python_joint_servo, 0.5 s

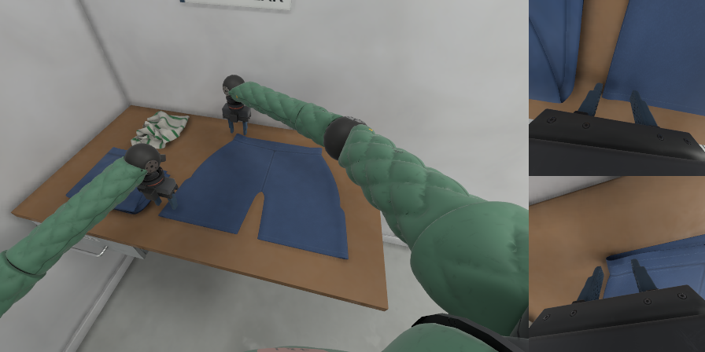R joints 68 11 -71 49 -116 85 -121, 1010 -50 843, 0 0 -100, -41 -91 0, 50. L joints 31 42 -44 114 52 -104 25, 661 231 842, 0 0 -100, -42 -91 0, 50. Torso joints 754. Base. Head -10 48. Camera 143 -11 1511, 65 -12 -75, -17 -98 0
right.servo_j([1.185, 0.188, -1.242, 0.847, -2.026, 1.490, -2.107])
right.gripper.move(0.050)
left.servo_j([0.547, 0.732, -0.764, 1.989, 0.906, -1.806, 0.438])
left.gripper.move(0.050)
torso.move(0.754)
base.move(0.000, 0.000, 0.000)
head.move(-0.175, 0.836)

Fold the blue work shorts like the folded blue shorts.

right.servo_j([1.166, 0.187, -1.252, 0.848, -2.031, 1.468, -2.102])
left.servo_j([0.529, 0.730, -0.775, 1.969, 0.885, -1.775, 0.426])
